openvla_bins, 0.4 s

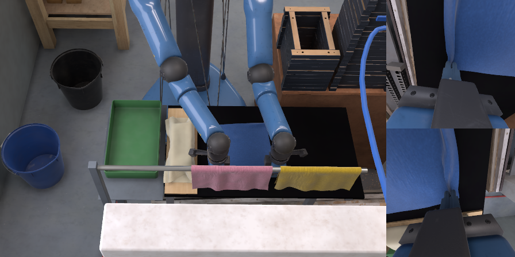R 84 169 1696, -1 53 85, -1 85 -53, 3. L 301 169 1700, -1 54 84, 1 -84 54, 2. Base. Camera 1542, 1 -53 -85

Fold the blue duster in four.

128 126 126 127 128 128 0 128 126 126 128 128 128 0 128 128 128
